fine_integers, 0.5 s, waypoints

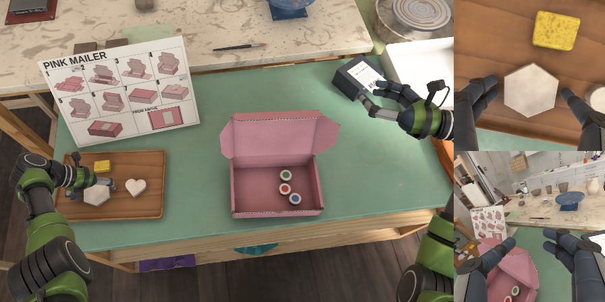R 650 -295 1220, 82 49 -30, 45 -87 -20, 40, tips 0 -29 145, 12 28 147, -12 28 147. L 636 461 883, 7 0 -100, 7 -100 0, 95, tips 0 56 146, 12 -56 146, -12 -55 146. Base. Camera 256 68 1828, 44 -3 -90, -12 -99 -3
65020,-29455,121969,-22033,-3703,-15198,4005,0,-2896,14535,1151,2848,14665,-1152,2789,14682,63577,46134,88270,-31356,-1156,-1112,9459,0,5634,14550,1151,-5553,14649,-1152,-5516,14617,0,0,0

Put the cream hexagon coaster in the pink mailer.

65066,-29491,121916,-22024,-3701,-15203,3992,0,-2848,14457,1152,2880,14644,-1152,2850,14640,63441,46088,87874,-31373,-1130,-1093,7445,0,5134,14550,1151,-5053,14649,-1152,-4964,14701,15,-13,-1
